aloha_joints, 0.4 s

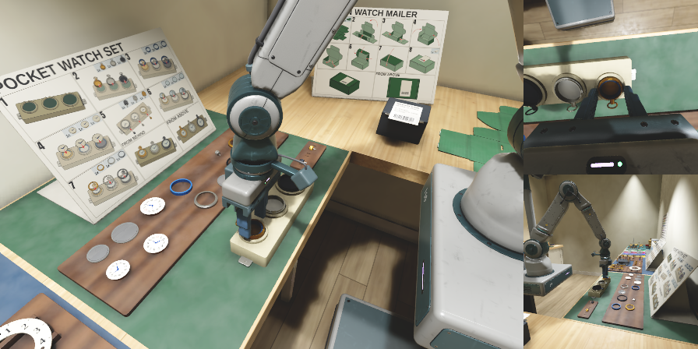R joints -14 30 6 122 -7 27 31, 456 142 62, 1 1 -100, 8 100 1, 44. Torso joints 575. Base. Camera 301 467 468, 31 -71 -64, -91 -41 2
[-0.249, 0.520, 0.113, 2.137, -0.119, 0.477, 0.536, 0.40, 0.575, 0.000, 0.000, 0.000]

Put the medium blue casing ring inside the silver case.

[-0.146, 0.468, 0.126, 2.118, -0.104, 0.548, 0.431, 0.49, 0.575, 0.000, 0.000, 0.000]
